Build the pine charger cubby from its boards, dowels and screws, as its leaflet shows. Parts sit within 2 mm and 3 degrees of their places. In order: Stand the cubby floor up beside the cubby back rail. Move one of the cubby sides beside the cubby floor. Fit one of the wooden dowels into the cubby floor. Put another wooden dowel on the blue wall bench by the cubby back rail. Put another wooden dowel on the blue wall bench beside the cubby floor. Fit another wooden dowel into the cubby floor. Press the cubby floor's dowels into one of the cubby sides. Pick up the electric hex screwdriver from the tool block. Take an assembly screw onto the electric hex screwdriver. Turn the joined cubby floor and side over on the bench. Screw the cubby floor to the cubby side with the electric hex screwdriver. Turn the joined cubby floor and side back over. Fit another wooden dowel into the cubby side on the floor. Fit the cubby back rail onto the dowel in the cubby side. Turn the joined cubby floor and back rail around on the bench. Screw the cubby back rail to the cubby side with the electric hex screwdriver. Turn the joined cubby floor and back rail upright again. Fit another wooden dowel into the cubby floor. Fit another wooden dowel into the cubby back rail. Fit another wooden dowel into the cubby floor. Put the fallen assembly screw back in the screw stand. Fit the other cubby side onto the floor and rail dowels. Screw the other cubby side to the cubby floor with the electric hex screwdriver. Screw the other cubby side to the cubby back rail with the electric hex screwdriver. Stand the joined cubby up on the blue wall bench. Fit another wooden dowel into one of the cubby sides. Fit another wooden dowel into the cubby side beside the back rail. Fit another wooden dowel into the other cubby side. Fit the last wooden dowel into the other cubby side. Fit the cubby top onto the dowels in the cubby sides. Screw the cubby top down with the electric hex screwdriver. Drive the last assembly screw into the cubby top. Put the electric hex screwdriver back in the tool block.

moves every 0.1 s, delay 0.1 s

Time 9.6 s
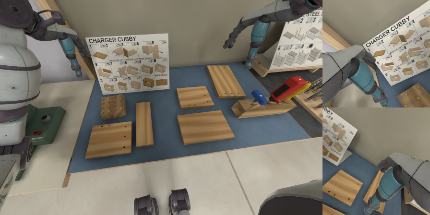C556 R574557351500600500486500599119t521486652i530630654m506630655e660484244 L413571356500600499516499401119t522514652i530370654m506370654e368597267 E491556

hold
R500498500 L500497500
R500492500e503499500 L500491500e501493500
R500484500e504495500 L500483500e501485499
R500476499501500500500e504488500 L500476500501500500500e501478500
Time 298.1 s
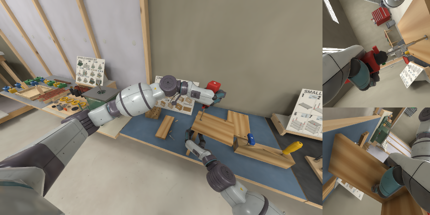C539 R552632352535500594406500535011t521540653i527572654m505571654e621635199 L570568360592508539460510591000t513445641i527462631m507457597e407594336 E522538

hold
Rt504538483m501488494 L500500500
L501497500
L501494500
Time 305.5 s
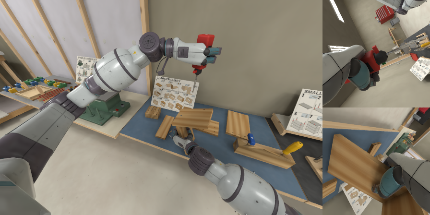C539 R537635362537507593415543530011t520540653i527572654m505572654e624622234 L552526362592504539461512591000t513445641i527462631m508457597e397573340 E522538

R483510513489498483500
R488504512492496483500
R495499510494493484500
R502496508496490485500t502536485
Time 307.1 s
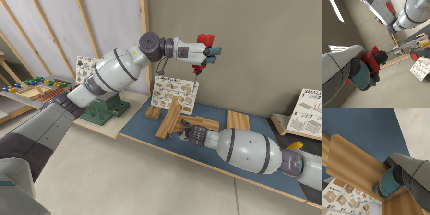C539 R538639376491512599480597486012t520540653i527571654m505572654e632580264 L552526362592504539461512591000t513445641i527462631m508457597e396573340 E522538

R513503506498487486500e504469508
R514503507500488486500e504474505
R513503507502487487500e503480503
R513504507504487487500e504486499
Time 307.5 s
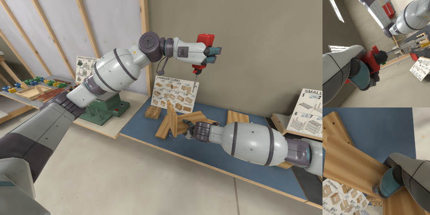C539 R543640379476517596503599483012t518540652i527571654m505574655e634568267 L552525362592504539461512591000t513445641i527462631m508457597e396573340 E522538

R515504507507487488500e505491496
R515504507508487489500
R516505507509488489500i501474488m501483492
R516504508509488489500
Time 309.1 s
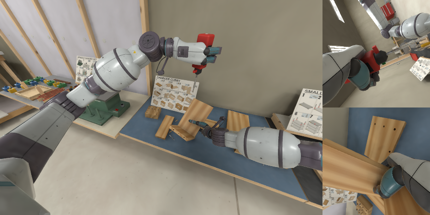C539 R559646388435510576547584529011t515540652i535568654m504576655e639563262 L552525362592504539461512591000t513445641i527462631m508457597e396573340 E522538

Rt516536485i497479490
hold
hold
hold
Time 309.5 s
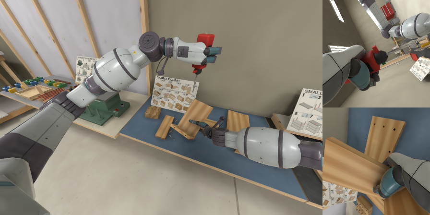C539 R559646388436510576547584528012t516541652i532570655m503576655e639563262 L552525362592504539461512591000t513445641i527462631m508457597e396573340 E522538

R501498500500499501500t517536485
R505496500504494500500
R511494499508488498500
R515494498510485497500
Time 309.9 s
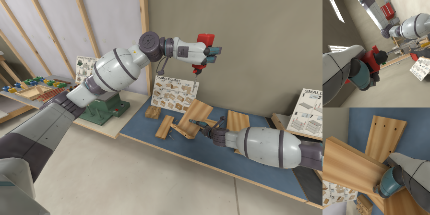C539 R560646389433508574546583532012t516541652i532570655m503575655e640564261 L552525362592504539461512591000t513445641i527462631m508457597e397573340 E522538

R515492498511484497500t516536485i497476489
R514493498511484497500
R514493499511485497500
R511498499511487497500t514538484i490481491
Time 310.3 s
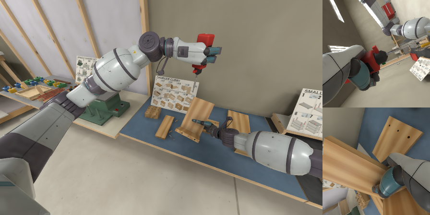C539 R564644387419503558540575553011t520540653i539568654m504575655e643571253 L552525362592504539461512591000t513445641i527462631m508457597e396573340 E522538

R507504497512490496500t514539483i489483492m503482491
R501505494514495494500
R498501493516499493500t514537484i496476489
R494499492517501493500t512536485i498474488m501482491
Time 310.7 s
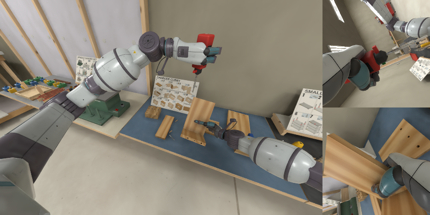C539 R567645386411501546537561570012t522541653i531572655m505574654e642586244 L552525362592504539461512591000t513445641i527462631m508457597e396573340 E522538

R493499492518501493500e478563466
R493500492517501493500t509536485i504473488m501485493e471566466
R495501493517501493500t505537485m502489495e465565468
R494502493517501493500e457566470
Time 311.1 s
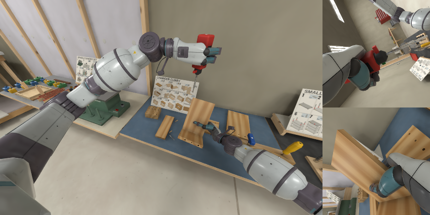C539 R565645383411501545542538582010t527540653i528572654m504569653e635609233 L552526362592504539461512591000t513445641i527462631m508457597e396573340 E522538

R494501494518501494500e448566473
R495499495515501495500e443560478
R496498496512501496500t505537484i504473488m502489494e439554483
R496496498511501496500e427552488
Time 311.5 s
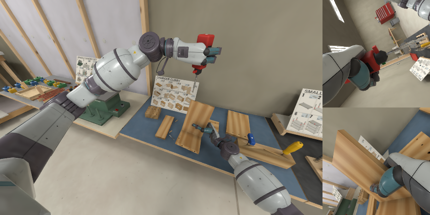C539 R561647380411501545545513588010t526540653i525571654m504569653e616634222 L552526362592504539461512591000t513445641i527462631m508457597e396573340 E522538

R499501497509501497500e424547492
R501503497t503537484m501488494
hold
R502497501500501501500
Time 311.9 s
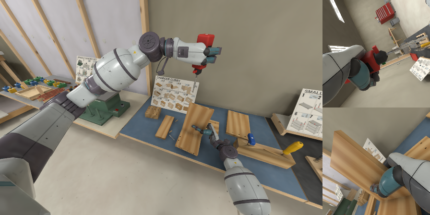C539 R561648379411501545545500589011t525539653i526571654m505570653e591651218 L552525362592504539461512591000t513445641i527462631m508457597e397573340 E522538

R500498500
hold
Rt503538484m502489494
hold
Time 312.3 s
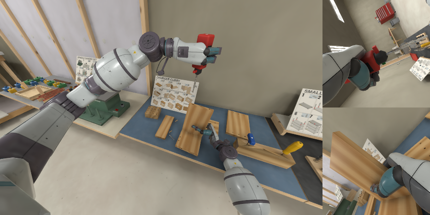C539 R561648379411500546546500589011t524539653i526571654m505570653e591651218 L552525362592504539461512591000t513445641i527462631m508457597e396573340 E522538

R501496501501500500500e483506503
R502495501502500498500t502538484m501487494e464513505
R500494502503500497500e441518511
R501498501502500497500e430517515
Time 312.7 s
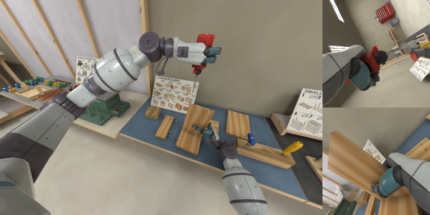C539 R561647379411501546546498589011t523539653i526571654m506571653e584653219 L552526362592504539461512591000t513445641i527462631m508457597e396573340 E522538

R500500499e448510512
hold
R501499499500501500500t502537484i503473487m501487494
hold
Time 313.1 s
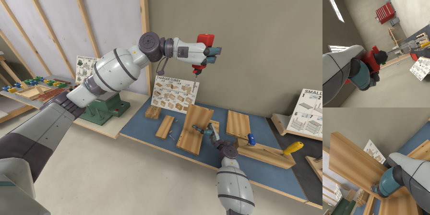C539 R562647379411502546546495589011t523539653i526571654m505571653e565658223 L552526362592504539461512591000t513445641i527462631m508457597e397573340 E522538

R500499500500500500500
Rt500536486i502474488m502489495
R499499500t500518495i501488496m501495498
Rt500501500i501500500m499500500
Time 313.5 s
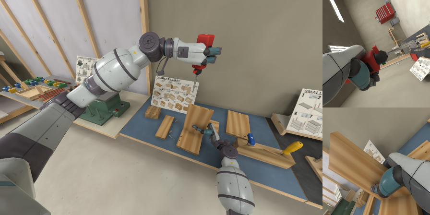C539 R562647379411503546546495589011t523539653i527571654m505570653e565658223 L552526362592504539461512591000t513445641i527462631m508457597e396573340 E522538

Rt501500500i501501500m499501500
Rt501500500i500501500
Ri499500500m500501500
Rt501500500i500501500m500502500
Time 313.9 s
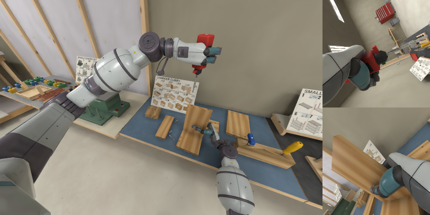C539 R561647380411503546546495589016t523537654i527573655m504572653e565658224 L552526362592504539461512591000t513445641i527462631m508457597e396573340 E522538

Rt500496499i500506500m500506500
Rt499493499i501511499m501510500
Rt499491499i502513500m501512501
Rt499491500i502512500m501512501
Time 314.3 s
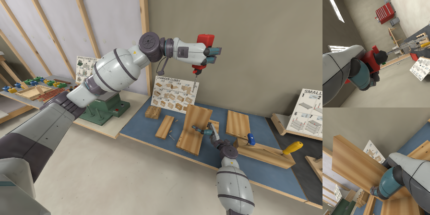C539 R561647380411502546546495589028t523532653i528581654m504580653e565658224 L552526362592504539461512591000t513445641i527462631m508457597e396573340 E522538

Rt499494500i502508501m501509501
Rm501506500
hold
Ri500501500
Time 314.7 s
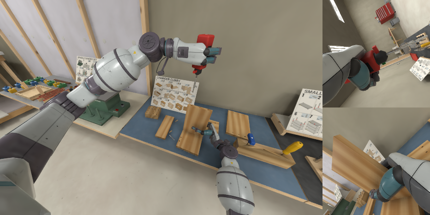C539 R561647380411502546546495589045t522525653i530591655m506591654e565658224 L552526362592504539461512591000t513445641i527462631m508457597e396573340 E522538

hold
hold
R500500500
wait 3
R509499495e513499494
R522498487e532496484
R534498481e539495479
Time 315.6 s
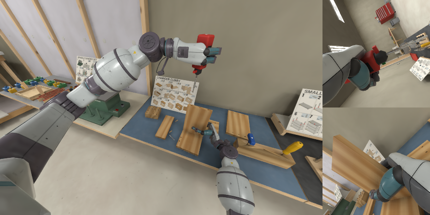C539 R562647379411502546546495589047t521524653i530591655m506591654e566658223 L552526362592504539461512591000t513445641i527462631m508457597e397573340 E522538

R537497480500500501500
R536498480499500501500
R535497481
R526498486
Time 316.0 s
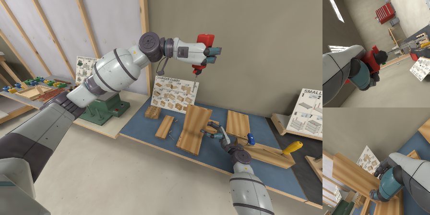C539 R576646371412502547547496588047t521524653i530591655m506591654e579656215 L552526362592504539461512591000t513445641i527462631m508457597e396573340 E522538

R513499493500500501500
hold
hold
hold
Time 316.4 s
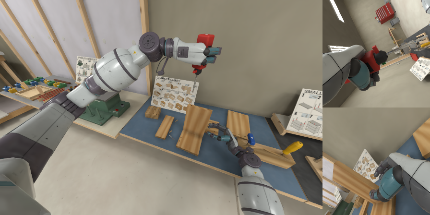C539 R583645367412502547547497588047t521524653i530591655m506591654e582655212 L552526362592504539461512591000t513445641i527462631m508457597e396573340 E522538

hold
hold
Rt500495501i499507501m500494497
Rt500483502i497520502m501475482
Rt500471501i494527501m502468462
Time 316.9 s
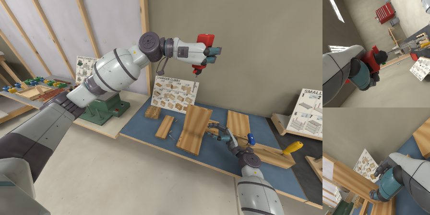C539 R583645367412502547547497588049t521522654i529595656m506588652e582655212 L552526362592504539461512591000t513445641i527462631m508457597e396573340 E522538

Rt500468498i493525498m502471447
Rt500477497i495519496m502486462
Rt500489497
Rm500499493
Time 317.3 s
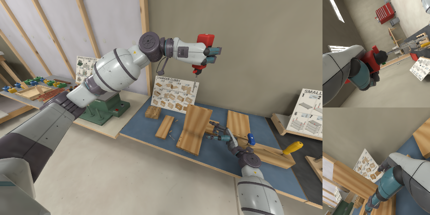C539 R583645367412502547547497588082t521488652i522625654m508554599e582655212 L552526362592504539461512591000t513445641i527462631m508457597e396573340 E522538

Rm500501495
R500499499m500501496
R495500485
R488500468
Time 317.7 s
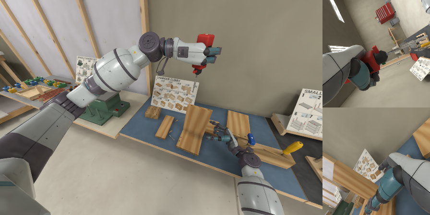C539 R583645367412502547547497588085t521486652i522629653m508555593e582655212 L552526362592504539461512591000t513445641i527462631m508457597e396573340 E522538

R483501455
R482499453e487507453
R482500454
R483500455
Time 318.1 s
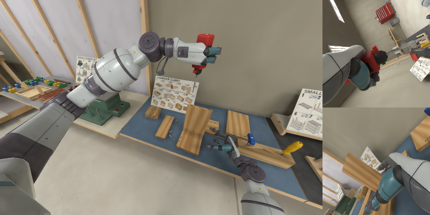C539 R576645350412502547547497588085t521486652i522629653m508555593e579658196 L552525362592504539461512591000t513445641i527462631m508457597e396573340 E522538

R483500455
R483501455
R488500469
R494500486
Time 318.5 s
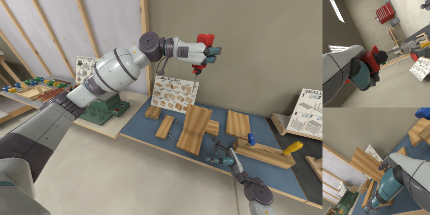C539 R569645332412502547547497588085t521486652i522629653m508555593e574658177 L552525362592504539461512591000t513445641i527462631m508457597e396573340 E522538

hold
R500501502500500500500
hold
hold
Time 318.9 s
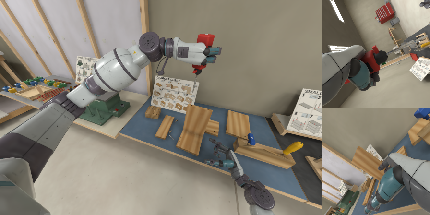C539 R568645330412502547547497588085t521486652i522629653m508555593e573658173 L552526362592504539461512591000t513445641i527462631m508457597e396573340 E522538

R500500499
B500501500
B500505500
B500512500
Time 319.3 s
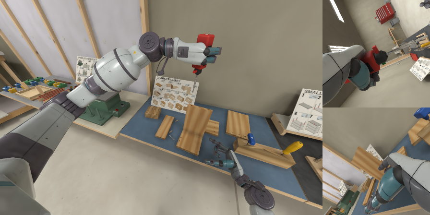C539 R568645330412502547547497588085t521486652i522629653m508555593e573658173 L552525362592504539461512591000t513445641i527462631m508457597e396573340 E522538

B499519500
B498525500
B498530500
B499534500
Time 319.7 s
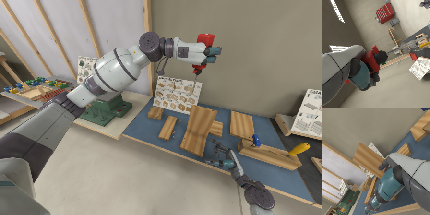C539 R568645330412502547547497588085t521486652i522629653m508555593e574658173 L552525362592504539461512591000t513445641i527462631m508457597e398573340 E522538

B499536500
B498537500
B498536500
B498534500
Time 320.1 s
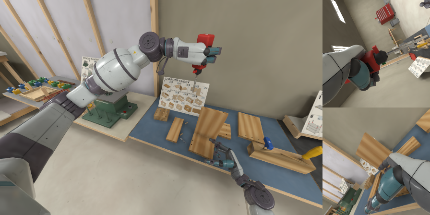C539 R568645330412502547547497588085t521486652i522629653m508555593e575658172 L552526362592504539461512591000t513445641i527462631m508457597e398573339 E522538

B499531501
B499526501
B499520500
B499514500
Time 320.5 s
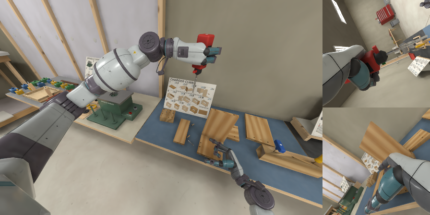C539 R569645330412502547547497588085t521486652i522629653m508555593e575658173 L552525362592504539461512591000t513445641i527462631m508457597e398573339 E522538

B500508500
hold
hold
hold
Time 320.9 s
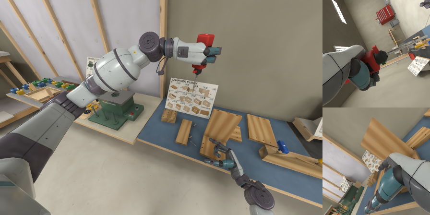C539 R569645330412502547547497588085t521486652i522629653m508555593e573658173 L552525362592504539461512591000t513445641i527462631m508457597e397573340 E522538

hold
hold
hold
hold
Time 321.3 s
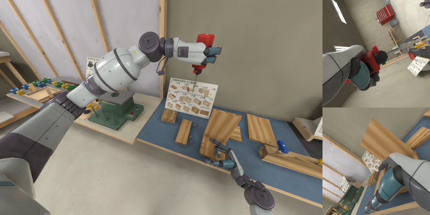C539 R568645330412502547547497588085t521486652i522629653m508555593e573658173 L552525362592504539461512591000t513445641i527462631m508457597e397573340 E522538

hold
hold
hold
hold
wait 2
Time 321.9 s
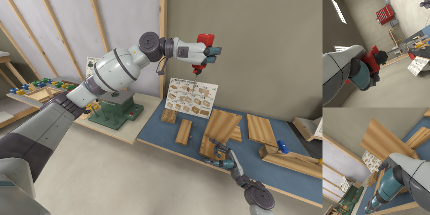C539 R568645330412502547547497588085t521486652i522629653m508555593e573658173 L552525362592504539461512591000t513445641i527462631m508457597e396573340 E522538

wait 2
L497499501
L483499506
L468500513
L458499517
L457500517
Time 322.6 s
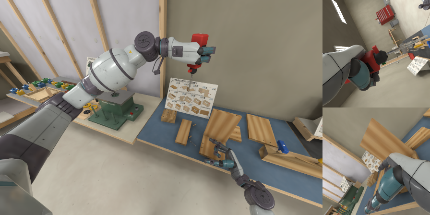C539 R568645330412502547547497588085t521486652i522629653m508555593e573658173 L546525365592504539460512591000t513445641i527462631m508457597e392574338 E522538

L458499516
L459500516
L459500517
L461500516
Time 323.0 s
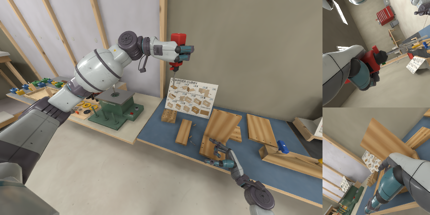C539 R568645330412502547547497588085t521486652i522629653m508555593e573658173 L528525371592504539461512591000t513445641i527462631m508457597e382575331 E522538

L475499511
hold
L501499500
hold
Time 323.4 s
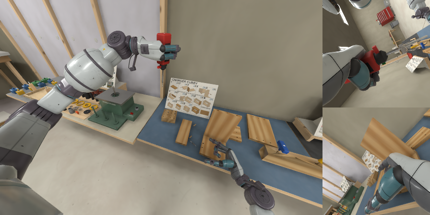C539 R569645330412502547547497588085t521486652i522629653m508555593e574658173 L518526376592504539461512591000t513445641i527462631m508457597e377576327 E522538

hold
hold
hold
L499500500
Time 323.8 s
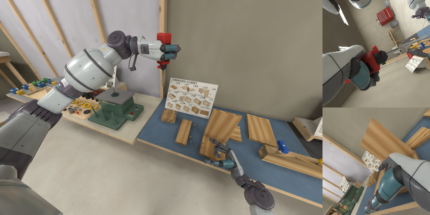C539 R568645330412502547547497588085t521486652i522629653m508555593e573658173 L518525376592504539461512591000t513445641i527462631m508457597e376575327 E522538

hold
hold
hold
hold
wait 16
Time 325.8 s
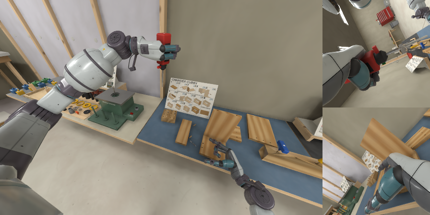C539 R568645330412502547547497588085t521486652i522629653m508555593e573658173 L518526376592504539461512591000t513445641i527462631m508457597e376575327 E522538

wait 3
R495495507496502506500t500508502i499492502
R489489514492504512500t500511502i499488502
R486486517490506516500t500513501i500486501
R486486517489506516500t500512500i500488500e499501506
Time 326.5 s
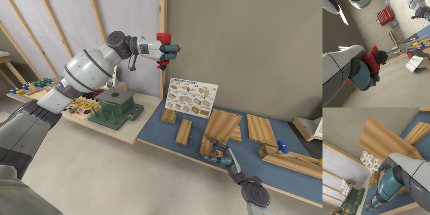C539 R566642334414496550550508586072t521495653i521619655m508555593e574658174 L518526376592504539461512591000t513445641i527462631m508457597e376575327 E522538

R486487517489506515500t500510500i500490500e491504510
R486486517489505515500t500510500i500490499e479507514
R485487517489505516500t500509499i500490493e467510518
R485485517489506515500t501510493i502489488e468509519
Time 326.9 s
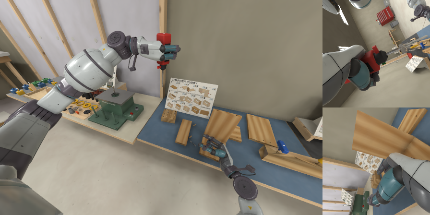C539 R560637342420486559552533579052t521508653i521605654m508555593e571659178 L518526376592504539461512591000t513445641i527462631m508457597e376576327 E522538

R485486517489506515500t502511487i503490484e477507519
R485485517489506515500t502510483i503491487e484505519
R486487517489505516500t501506487i502491492e485504521
R486485517489505516500t500506492i501491497e485503523
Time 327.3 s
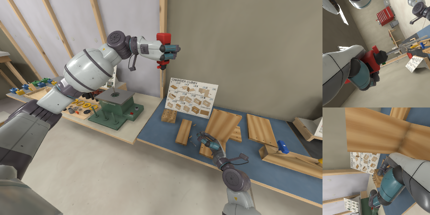C539 R555631349430479568549555567031t524522639i525591636m508555593e561662186 L518525376592504539461512591000t513445641i527462631m508457597e376575327 E522538

R485486518489505515500t500508497i501490500e487502524
R484485518489506515500t500510498i501490500e490501525
R484485518489506515500i501495500e493500527
R485486517489505516500t501506500i501496500e496500528
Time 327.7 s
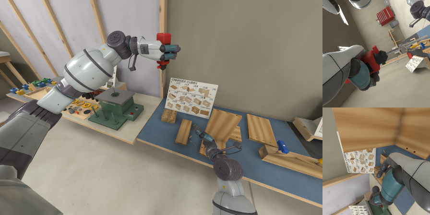C539 R549625357441476577539575554016t524531633i526579635m508555593e556663195 L518526376592504539461512591000t513445641i527462631m508457597e376575327 E522538

R485486517489505516500t500506500i500498500e499498529
R485487517489505515500t500497500e501497530
R485487517489506515500t500499499i500496499m500500498e504496531
R486489516489506515500t500499500i500499500m500499500e506495531
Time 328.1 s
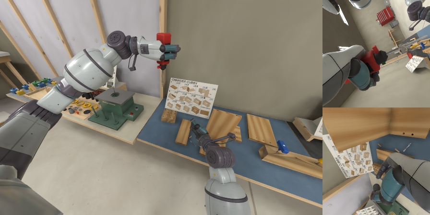C539 R544620365453476585525589539011t524534633i526577635m508555593e554662207 L518525376592504539461512591000t513445641i527462631m508457597e376575327 E522538

R487490516489506515500t500504500m500500501e507494530
R487492516490506515500t500504500i500502500m500500501e507493530
R487496514490507514500t500502500i500501500e507494526
R488497512491507512500t500502499i500497499m500500498e524491525
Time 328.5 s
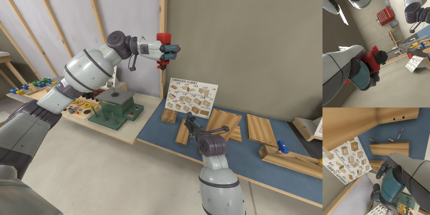C539 R539617372467480592508597524008t524537633i526576635m509554593e557660219 L518526376592504539461512591000t513445641i527462631m508457597e376575327 E522538

R488497511492506511500t500501500i500500501m500500499e563480528
R491499510493505511500t500501500i500499500e583470530
R494501510492505511500t500502501i500502501m500500501e564471529
R493501510491506512500i500501500e534477528
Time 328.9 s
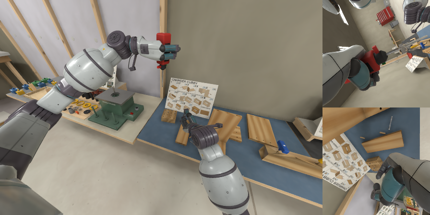C539 R536616376480486597494599514006t524538633i527576635m509554592e576653230 L518525376592504539461512591000t513445641i527462631m508457597e376575327 E522538

R489501512491507513500e510485528
R488501513491509513500e497489527
R488503513490509514500e493490527
R490503513490509514500e499487528
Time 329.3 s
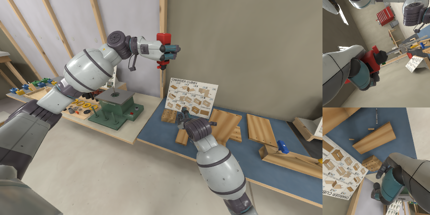C539 R533617382494495600477597504005t524540634i527576635m509554593e583647240 L518526376592504539461512591000t513445641i527462631m508457597e376576327 E522538

R491505512490510514500e505484528
R491504512490510514500e507481528
R490505512490510514500e507479527
R490507512490510513500e508479526
